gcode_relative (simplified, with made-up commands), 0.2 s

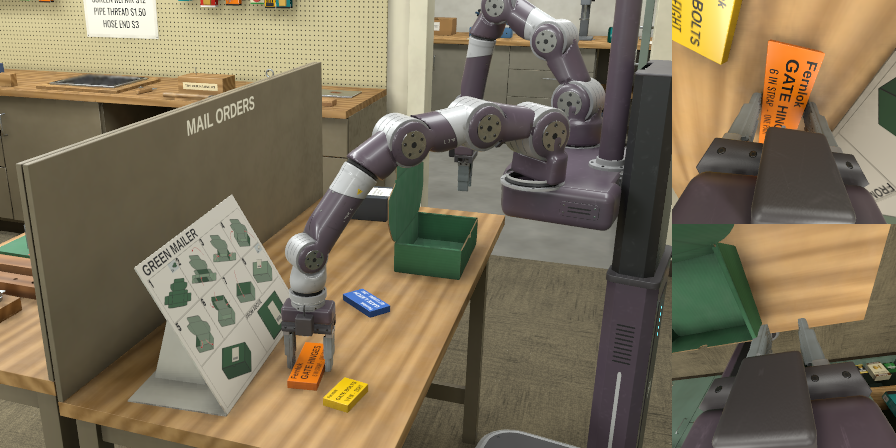R 357 -237 148, 0 0 -100, 18 -98 0, 40. L 351 611 17, -1 -1 -100, 95 33 -1, 63. Base. Camera -321 1700 752, 46 -82 -34, -87 -49 -1

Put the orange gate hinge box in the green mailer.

T2 G91 G1 X0.0 Y0.0 Z0.0 A0.1 B-0.2 C0.0 S61.2
